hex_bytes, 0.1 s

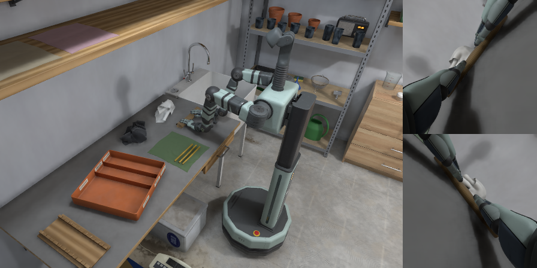R 26 1214 1690, -41 90 16, -84 -44 32, 25, tips 47 87 63, 22 120 81, 3 129 85, -15 122 82. L -45 1218 1575, -30 91 30, 65 42 -63, 25, tips 47 -87 63, 23 -121 81, 4 -129 86, -15 -122 81. Base. Camera 2039, 2 62 78, 100 -3 0

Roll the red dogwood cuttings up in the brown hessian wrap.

8027FB80A800800800AFE800800800800800800800800800800800800800800800800800800B30800800800800800800800800800800800800800800800
